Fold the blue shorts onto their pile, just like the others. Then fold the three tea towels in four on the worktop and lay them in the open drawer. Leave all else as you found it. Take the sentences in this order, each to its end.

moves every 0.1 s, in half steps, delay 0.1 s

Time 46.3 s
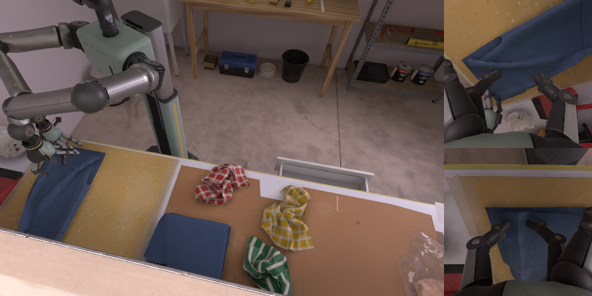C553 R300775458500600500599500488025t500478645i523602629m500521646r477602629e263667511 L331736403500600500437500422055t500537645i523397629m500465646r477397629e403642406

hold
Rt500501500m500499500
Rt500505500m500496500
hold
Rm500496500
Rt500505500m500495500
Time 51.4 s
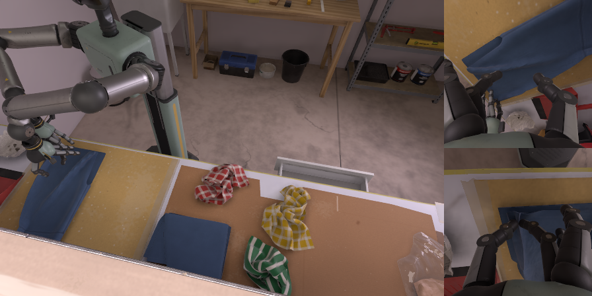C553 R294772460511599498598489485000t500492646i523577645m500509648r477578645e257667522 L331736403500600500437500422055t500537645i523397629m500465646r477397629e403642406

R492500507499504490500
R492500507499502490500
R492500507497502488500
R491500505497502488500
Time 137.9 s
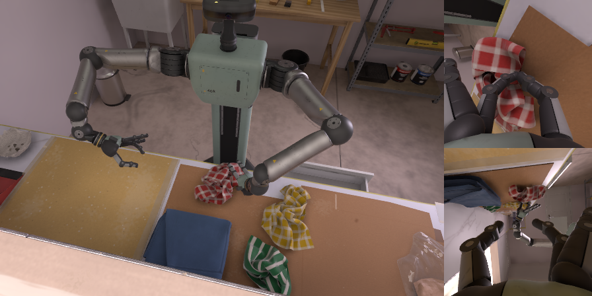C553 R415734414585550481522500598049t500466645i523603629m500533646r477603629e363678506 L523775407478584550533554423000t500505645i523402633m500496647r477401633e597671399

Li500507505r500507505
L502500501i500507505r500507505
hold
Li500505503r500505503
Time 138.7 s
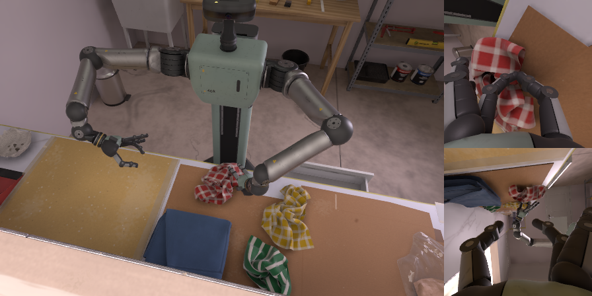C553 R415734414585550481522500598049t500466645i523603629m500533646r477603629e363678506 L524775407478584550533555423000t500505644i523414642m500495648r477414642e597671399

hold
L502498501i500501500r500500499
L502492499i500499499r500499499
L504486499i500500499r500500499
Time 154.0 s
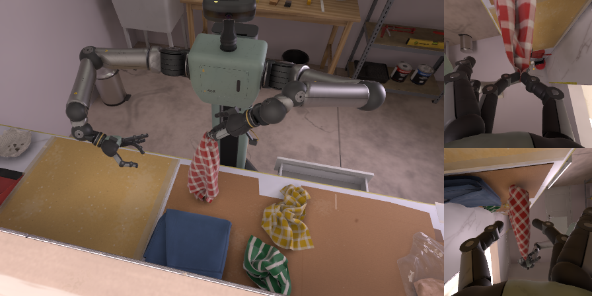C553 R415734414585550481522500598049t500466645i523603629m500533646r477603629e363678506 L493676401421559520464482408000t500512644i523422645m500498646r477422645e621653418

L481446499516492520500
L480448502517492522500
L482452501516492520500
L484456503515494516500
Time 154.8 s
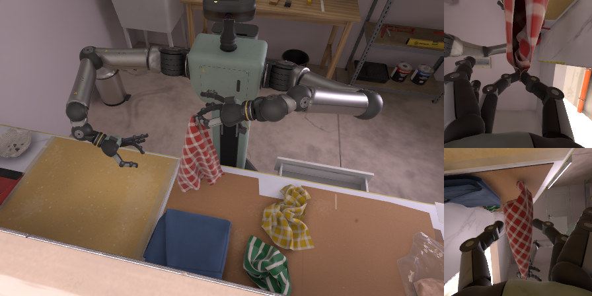C553 R415734414585550481522500598049t500466645i523603629m500533646r477603629e363678506 L484656401408533521476497403000t500512644i523422645m500498646r477422645e620659415

L497480503507498508500
L497486503504498507500
L499492502
hold
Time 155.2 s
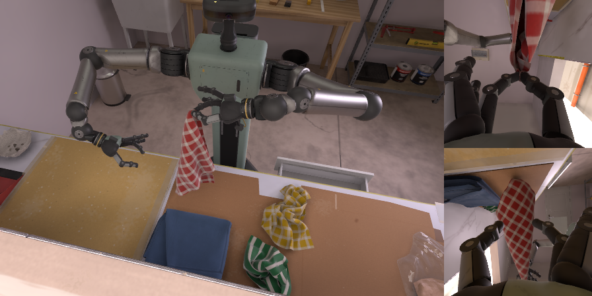C553 R415734414585550481522500598049t500466645i523603629m500533646r477603629e363678506 L483652401406526521478500402000t500512644i523422645m500498645r477422645e620660415

hold
hold
hold
hold
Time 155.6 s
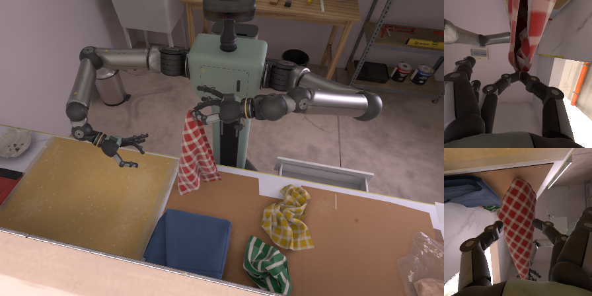C553 R415734414585550481522500598049t500466645i523603629m500533646r477603629e363678506 L482652401406526521479500402000t500512644i523422645m500498645r477422645e620660415

hold
hold
hold
hold
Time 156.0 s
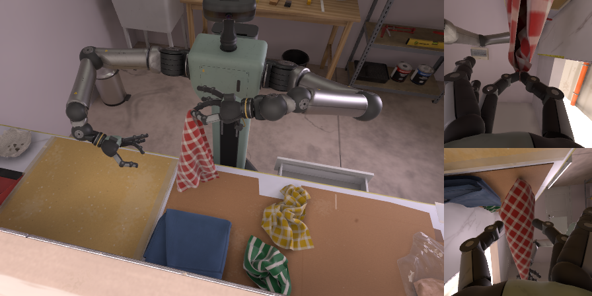C553 R415734414585550481522500598049t500466645i523603629m500533646r477603629e363678506 L482652401406526521479500402000t500512644i523422645m500498645r477422645e620660415

hold
hold
hold
hold
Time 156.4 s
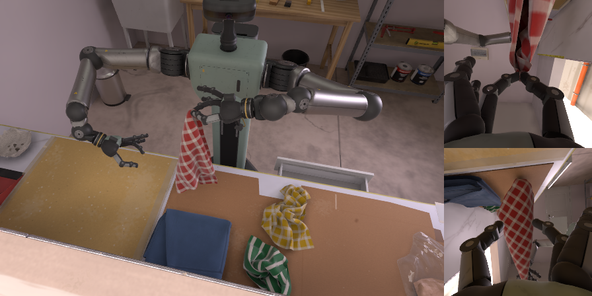C553 R415734414585550481522500598049t500466645i523603629m500533646r477603629e363678506 L482652401406526521479500402000t500512644i523422645m500498645r477422645e620660415

hold
hold
hold
hold
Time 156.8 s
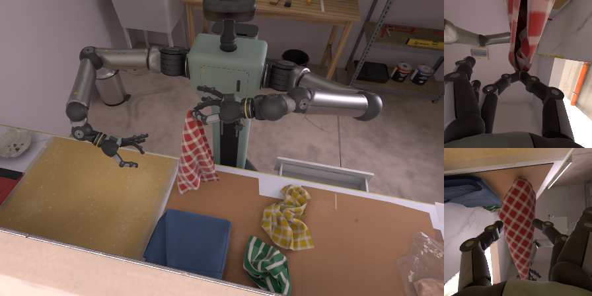C553 R415734414585550481522500598049t500466645i523603629m500533646r477603629e363678506 L482652401406526521479500402000t500512644i523422645m500498645r477422645e620660415

hold
hold
hold
hold
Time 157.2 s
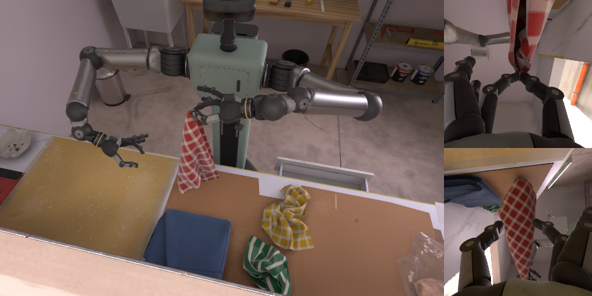C553 R415734414585550481522500598049t500466645i523603629m500533646r477603629e363678506 L482652401406526521479500402000t500512644i523422645m500498645r477422645e620660415

hold
hold
hold
hold
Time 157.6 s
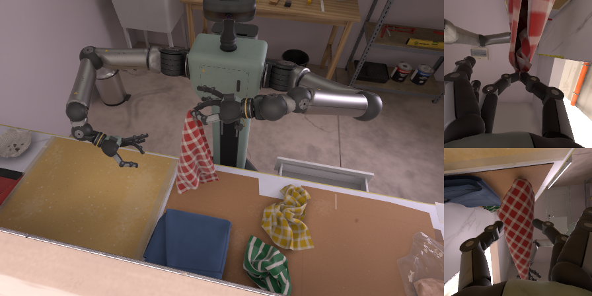C553 R415734414585550481522500598049t500466645i523603629m500533646r477603629e363678506 L482652401406526521479500402000t500512644i523422645m500498645r477422645e620660415

hold
hold
hold
hold
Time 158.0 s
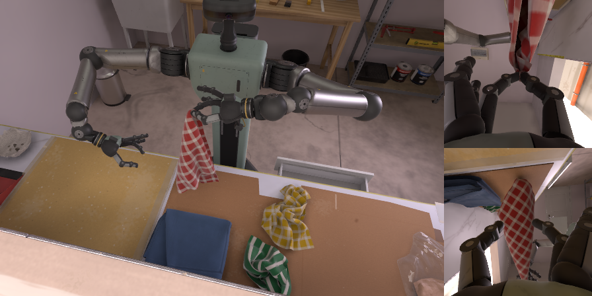C553 R415734414585550481522500598049t500466645i523603629m500533646r477603629e363678506 L482652401406526521479500402000t500512644i523422645m500498645r477422645e620660415

hold
hold
hold
hold
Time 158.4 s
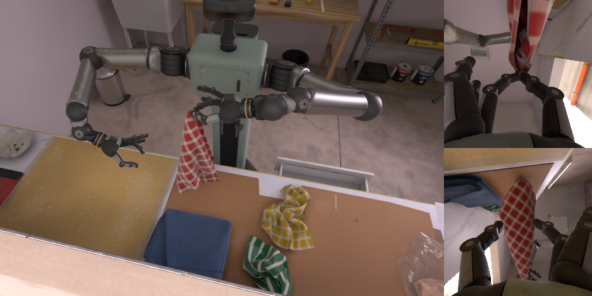C553 R415734414585550481522500598049t500466645i523603629m500533646r477603629e363678506 L482652401406526521479500402000t500512644i523422645m500498645r477422645e620660415

hold
hold
hold
hold
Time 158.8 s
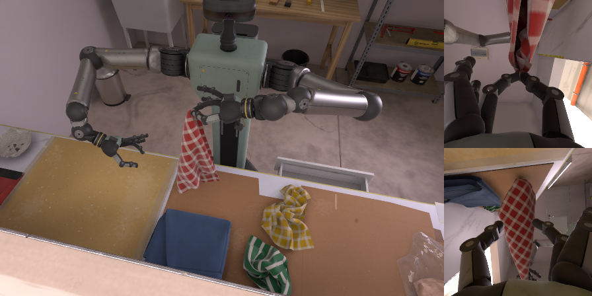C553 R415734414585550481522500598049t500466645i523603629m500533646r477603629e363678506 L482652401406526521479500402000t500512644i523422645m500498645r477422645e620660415

hold
hold
hold
hold
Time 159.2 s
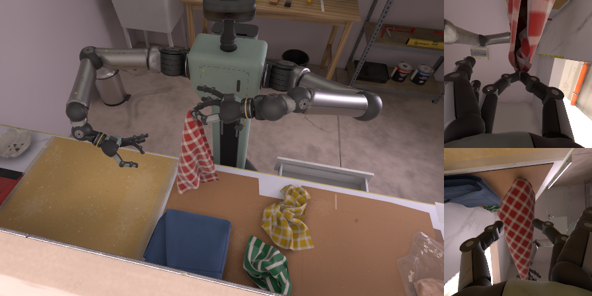C553 R415734414585550481522500598049t500466645i523603629m500533646r477603629e363678506 L482652401406526521479500402000t500512644i523422645m500498645r477422645e620660415

hold
hold
hold
L502496501504498499500
L502494501506498498500
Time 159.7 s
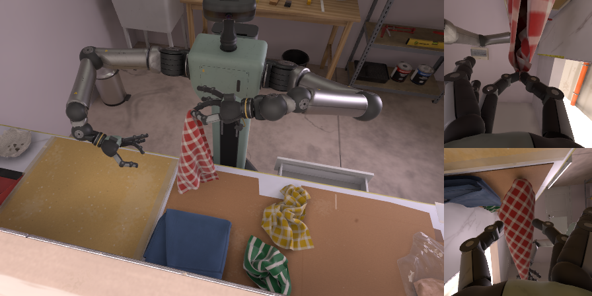C553 R415734414585550481522500598049t500466645i523603629m500533646r477603629e363678506 L482652401406526521479500402000t500512644i523422645m500498645r477422645e620660415

L502494501508498498500
L502492501510496499500
L501490502514496498500
L501488502515496495500
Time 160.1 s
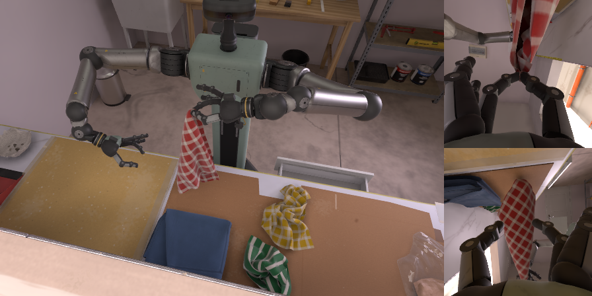C553 R415734414585550481522500598049t500466645i523603629m500533646r477603629e363678506 L482651401406526520481506402000t500512644i523422645m500498645r477422645e620659415

L502486499517494495500
L502486499520494496500
L500486500524494495500
L499484498526492495500
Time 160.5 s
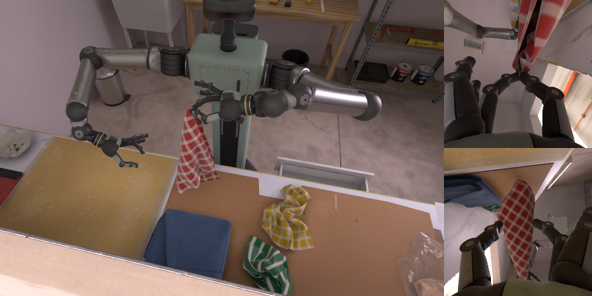C553 R415734414585550481522500598049t500466645i523603629m500533646r477603629e363678506 L482648401406526520486522404000t500512644i523422645m500499645r477422645e618659414

L501482498526492495500
L502482499526492495500
L500482500526492495500
L500482500526492495500e491488498
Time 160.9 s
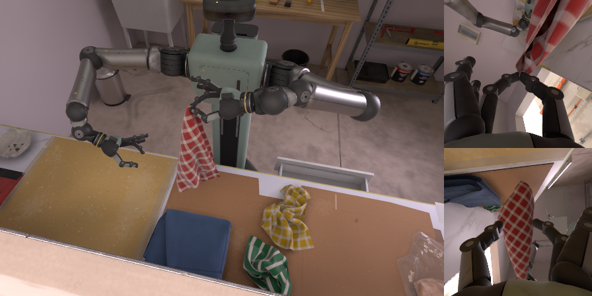C553 R415734414585550481522500598049t500466645i523603629m500533646r477603629e363678506 L482645400406527520492539408000t500512644i523422645m500499645r477422645e617658413

L501484498525492493500
L501484498525492493500m500531478
L502482499526492495500
L500482500526492495500
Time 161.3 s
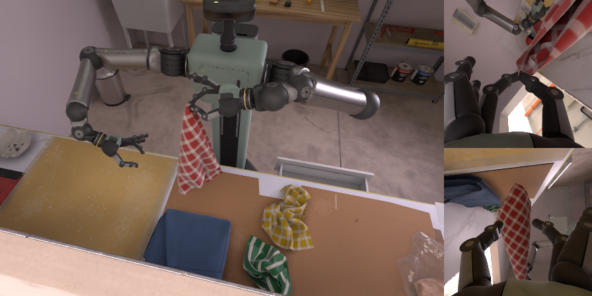C553 R415734414585550481522500598049t500466645i523603629m500533646r477603629e363678506 L481642399406528519500556417000t500512644i523422645m500499645r477422645e616656413

L500484500526492495500
L502482499526492495500
L501482498526492495500
L501482498526492495500
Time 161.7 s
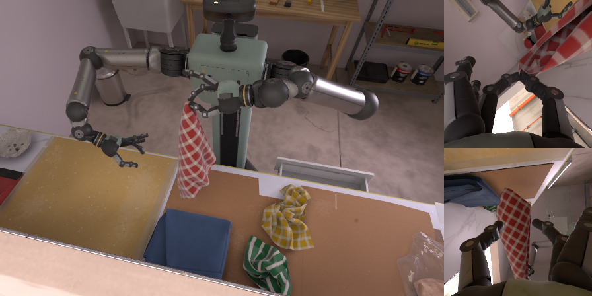C553 R415734414585550481522500598049t500466645i523603629m500533646r477603629e363678506 L481638398406528519508573432000t500512644i523422645m500499645r477422645e613655411

L499482498526492495500
L500482500526492495500
L502482499526492495500
L502482499526492495500
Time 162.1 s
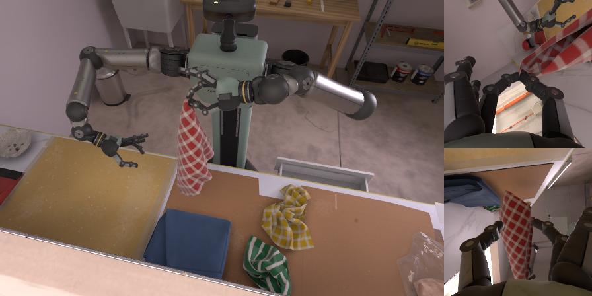C553 R415734414585550481522500598049t500466645i523603629m500533646r477603629e363678506 L480635397406529519515583447000t500512644i523422645m500499645r477422645e612654410

L500484500525492493500
L501484498525492493500
L501482498526492495500e491490498
L502482499526492495500
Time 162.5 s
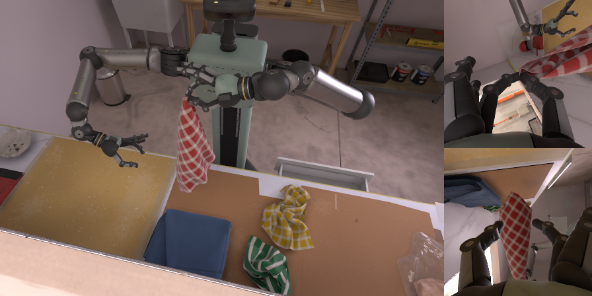C553 R415734414585550481522500598049t500466645i523603629m500533646r477603629e363678506 L480631397407530519522591465000t500512644i523422645m500499645r477422645e609652410

L502482499526492495500
L500482500526492495500
L499482498526492495500
L501484498526492495500
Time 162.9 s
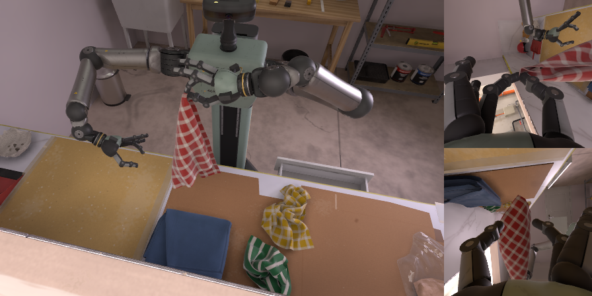C553 R415734414585550481522500598049t500466645i523603629m500533646r477603629e363678506 L479627396407530519528595485000t500512644i523422645m500499645r477422645e607650409

L502484499524494495500
L502486499522494496500
L502486499520494496500
L502488501517494495500
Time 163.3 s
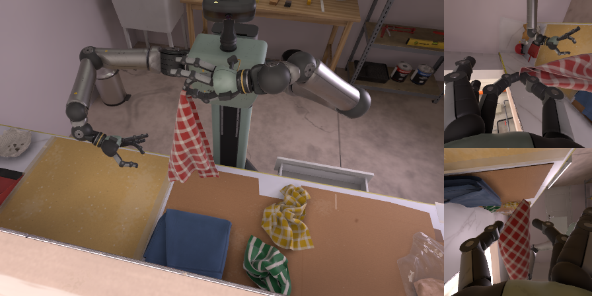C553 R415734414585550481522500598049t500466645i523603629m500533646r477603629e363678506 L479624395407531520532594506000t500512644i523422645m500499645r477422645e604649408

L502490501513496496500
L502490501512496499500
L502492501510496499500
L504496501506498498500
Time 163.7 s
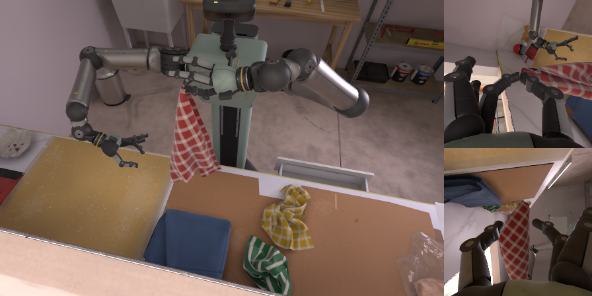C553 R415734414585550481522500598049t500466645i523603629m500533646r477603629e363678506 L478622395407531520534593516000t500512644i523422645m500499645r477422645e603648408

hold
L503498503
hold
hold
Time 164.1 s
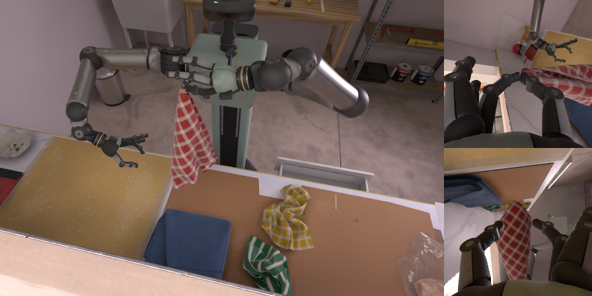C553 R415734414585550481522500598049t500466645i523603629m500533646r477603629e363678506 L478622395407531520535592519000t500512644i523422645m500499645r477422645e602648407

hold
hold
hold
L505498503
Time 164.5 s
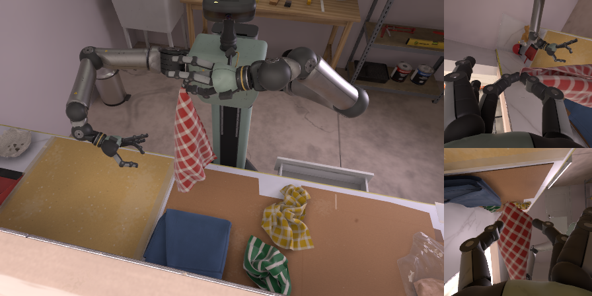C553 R415734414585550481522500598049t500466645i523603629m500533646r477603629e363678506 L478622395407531520535592519000t500512644i523422645m500499645r477422645e602648407

hold
hold
hold
hold
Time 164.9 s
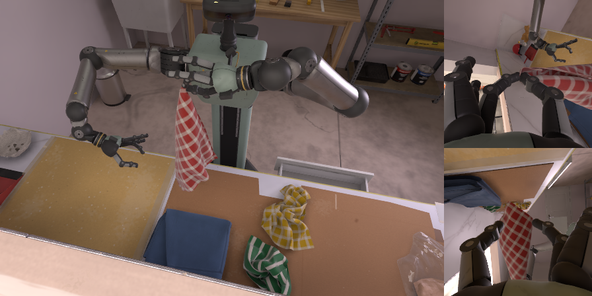C553 R415734414585550481522500598049t500466645i523603629m500533646r477603629e363678506 L478622395407531520535592519000t500512644i523422645m500499645r477422645e602648408

hold
hold
hold
hold
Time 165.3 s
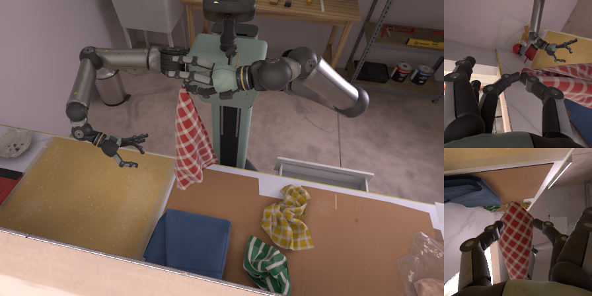C553 R415734414585550481522500598049t500466645i523603629m500533646r477603629e363678506 L478622395407531520535592519000t500512644i523422645m500499645r477422645e602648408

hold
hold
hold
hold
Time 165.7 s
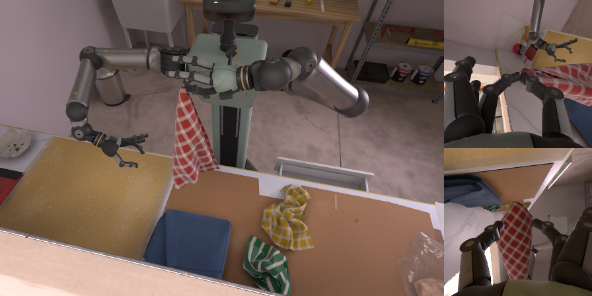C553 R415734414585550481522500598049t500466645i523603629m500533646r477603629e363678506 L478622395407531520535592519000t500512644i523422645m500499645r477422645e602648408

hold
hold
hold
hold
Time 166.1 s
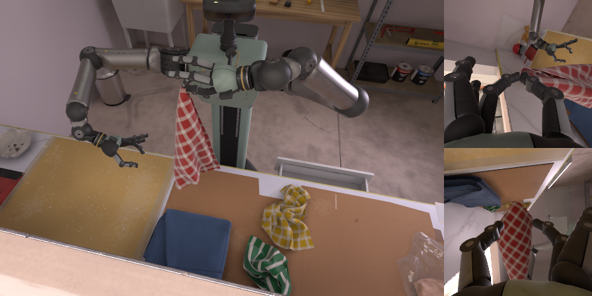C553 R415734414585550481522500598049t500466645i523603629m500533646r477603629e363678506 L478622395407531520535592519000t500512644i523422645m500499645r477422645e602648408

hold
hold
hold
hold
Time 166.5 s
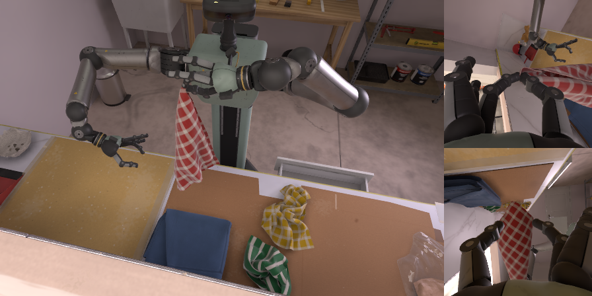C553 R415734414585550481522500598049t500466645i523603629m500533646r477603629e363678506 L478622395407531520535592519000t500512644i523422645m500499645r477422645e602648408

hold
hold
hold
hold
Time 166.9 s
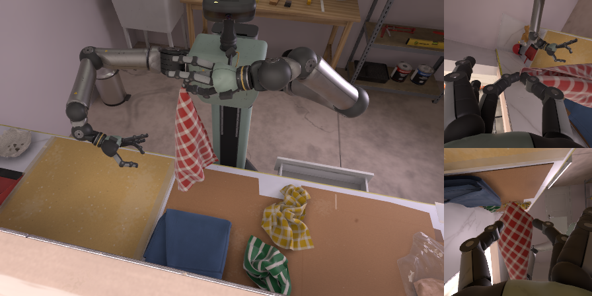C553 R415734414585550481522500598049t500466645i523603629m500533646r477603629e363678506 L478622395407531520535592519000t500512644i523422645m500499645r477422645e602648408

hold
hold
hold
hold
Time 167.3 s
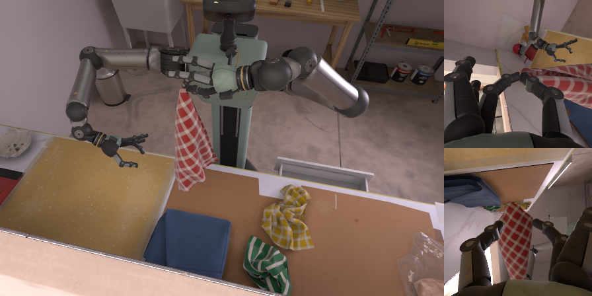C553 R415734414585550481522500598049t500466645i523603629m500533646r477603629e363678506 L478622395407531520535592519000t500512644i523422645m500499645r477422645e602648408

hold
hold
hold
hold
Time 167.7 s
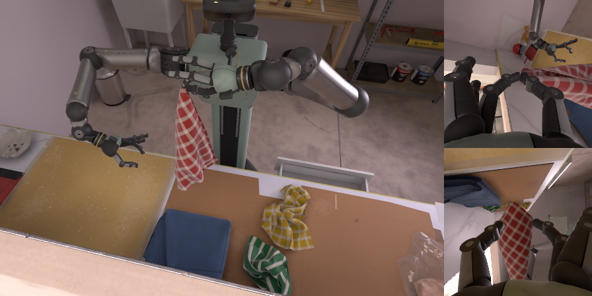C553 R415734414585550481522500598049t500466645i523603629m500533646r477603629e363678506 L478622395407531520535592519000t500512644i523422645m500499645r477422645e602648408

hold
hold
hold
hold
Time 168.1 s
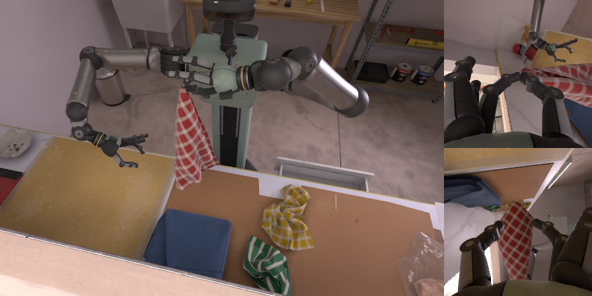C553 R415734414585550481522500598049t500466645i523603629m500533646r477603629e363678506 L478622395407531520535592519000t500512644i523422645m500499645r477422645e602648408

hold
hold
hold
hold
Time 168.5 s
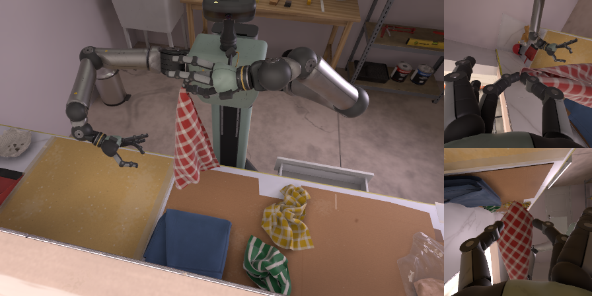C553 R415734414585550481522500598049t500466645i523603629m500533646r477603629e363678506 L478622395407531520535592519000t500512644i523422645m500499645r477422645e602648408

L503498503502498499500
L503500503503496497500
L504500505505496494500
L504500505504494493500
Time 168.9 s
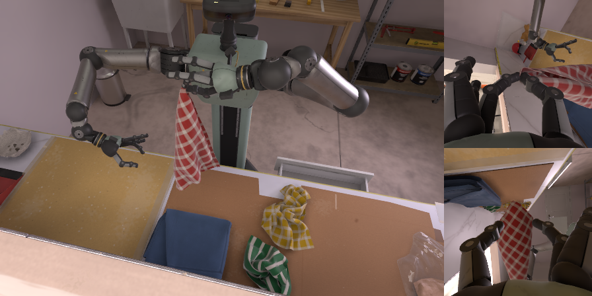C553 R415734414585550481522500598049t500466645i523603629m500533646r477603629e363678506 L478622395407532519536591521000t500512644i523422645m500499645r477422645e602647408

L504502505506492492500
L504502505507490490500
L503502503509488487500
L504502505509488487500
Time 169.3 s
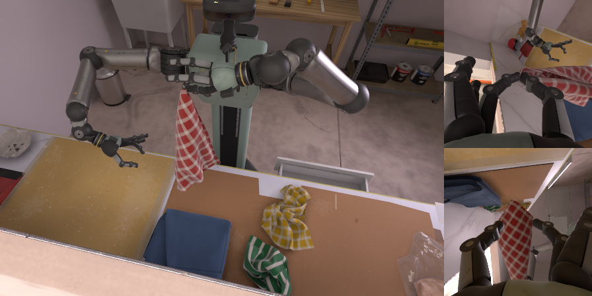C553 R415734414585550481522500598049t500466645i523603629m500533646r477603629e363678506 L478623395409538515541587528000t500511643i523422645m500499645r477422645e601644409

L504504505509488487500e495474512
L506502505509486487500
L506502505509486487500
L503504503510486485500
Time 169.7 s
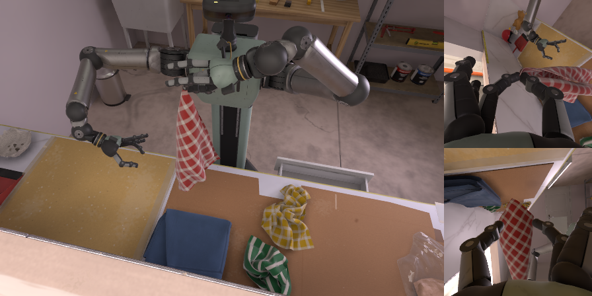C553 R415734414585550481522500598049t500466645i523603629m500533646r477603629e363678506 L479624396412546509546580538000t500511643i523422645m500499645r477422645e600639411

L501504504510488485500
L502502506509488487500
L504504505509486487500
L506502505511486486500
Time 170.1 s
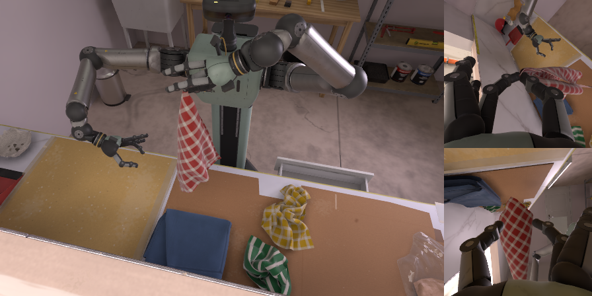C553 R414734414585550481522500598049t500466645i523603629m500533646r477603629e363678506 L478625396417555505550572548000t500511643i523422645m500499646r477422645e597633413

L504502505511488486500
L502504506509488487500
L502504506508488485500
L504502505510486485500
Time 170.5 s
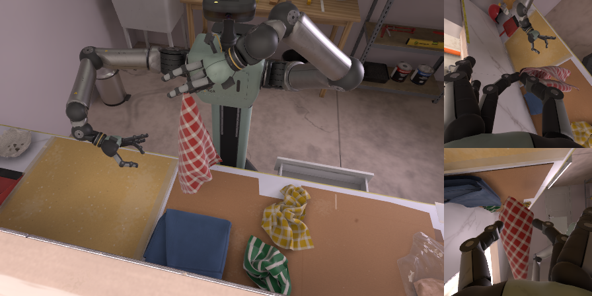C553 R415734414585550481522500598049t500466645i523603629m500533646r477603629e363678506 L479627396423563501552562558000t500511643i523422645m500499646r477422645e593628415

L504502505509486487500e481468520
L504504505509488487500e485466527
L504504505511488486500e482464530
L503502503511486486500
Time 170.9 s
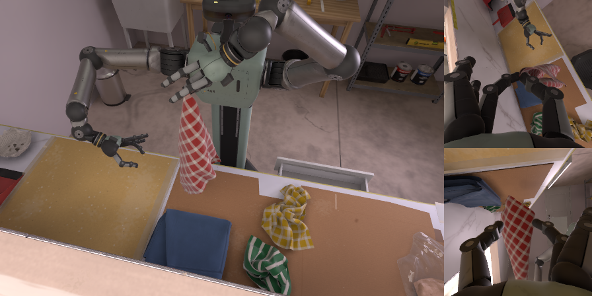C553 R415734414585550481522500598049t500466645i523603629m500533646r477603629e363678506 L479628397431572499552551569000t500511643i523422645m500499646r477422645e588619422

L503502503509486487500e474468524
L501504504509488487500
L502504506509490487500e474470526
L503504503507490488500
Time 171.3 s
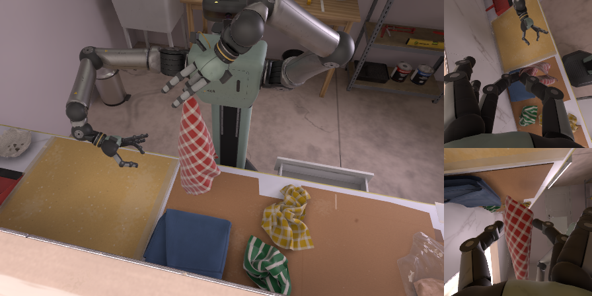C553 R414734414585550481522500598049t500466645i523603629m500533646r477603629e363678506 L479629397438578498550542576000t500511643i523422645m500498646r477422645e584614426

L505500503505490490500e479480521
L503500503504492493500
L503500503505496494500e486488517
L503500503503496497500
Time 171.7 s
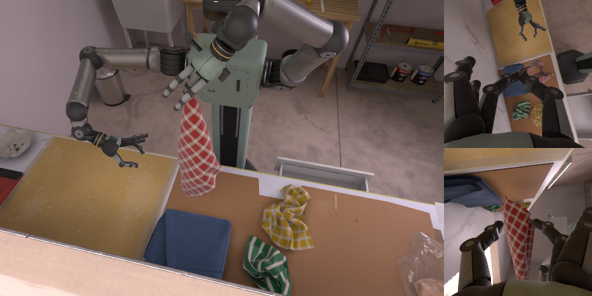C553 R415734414585550481522500598049t500466645i523603629m500533646r477603629e363678506 L479630397444583498548535581000t500511643i523422645m500498646r477422645e579609430

hold
hold
hold
hold
